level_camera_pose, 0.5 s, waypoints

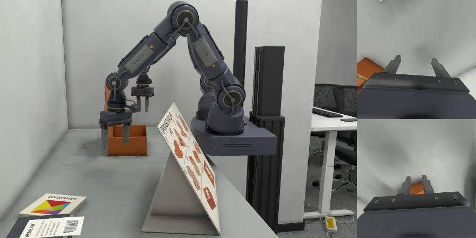R -186 275 1693, 0 100 0, 97 0 -23, 30. L -227 309 1140, -6 100 2, -64 -2 -77, 84. Base. Camera 422, 0 19 98, 100 -1 0
R454569673500600500597500477030 L443577535494600502436498423084 B500500500

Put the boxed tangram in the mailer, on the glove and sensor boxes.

L427583490480598500485497401084
